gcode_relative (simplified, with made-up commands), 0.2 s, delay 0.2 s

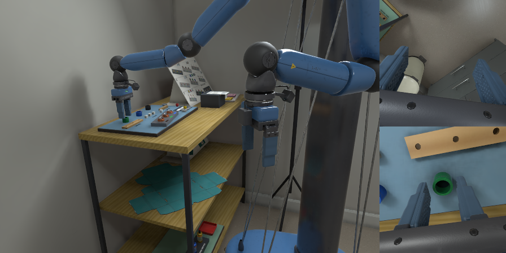R 607 -432 912, 0 0 -100, 58 81 0, 39. L 288 215 939, 0 0 -100, 0 100 0, 94. Base. Camera 578 749 1200, -21 -93 -30, -97 24 -5

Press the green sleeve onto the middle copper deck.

T1 G91 G1 X0.3 Y-0.1 Z-4.0
